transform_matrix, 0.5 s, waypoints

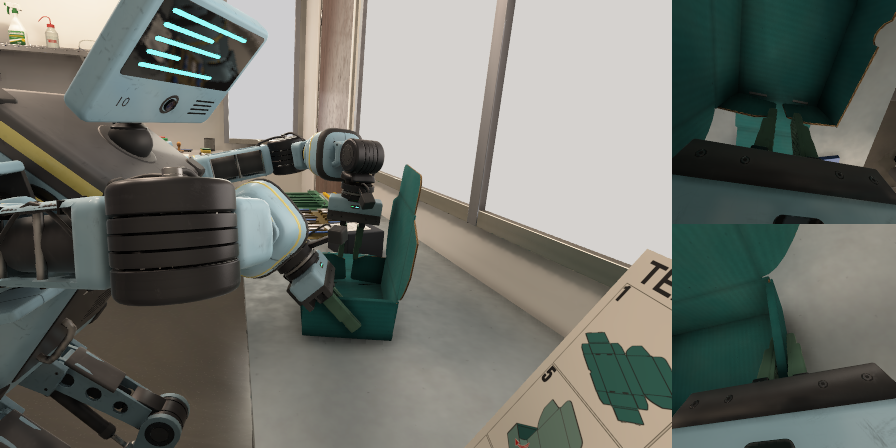R 552 -110 32, 68 -4 -73, -6 -100 0, 10. L 554 116 75, -8 0 -100, -100 6 8, 21. Base. Camera 497 -709 351, 3 97 -25, 100 -2 5
right matrix: 0.731 -0.057 0.680 0.552 -0.040 -0.998 -0.041 -0.110 0.681 0.003 -0.732 0.032; gripper: 0.010
left matrix: -0.062 -0.995 -0.077 0.554 -0.998 0.063 0.000 0.116 0.004 0.076 -0.997 0.075; gripper: 0.021
base: 0.000 0.000 0.000

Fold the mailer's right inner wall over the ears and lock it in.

right matrix: 0.726 -0.057 0.685 0.554 -0.037 -0.998 -0.043 -0.112 0.687 0.006 -0.727 0.013; gripper: 0.025
left matrix: 0.423 -0.906 0.009 0.554 -0.904 -0.423 -0.070 0.160 0.068 0.022 -0.997 0.108; gripper: 0.012
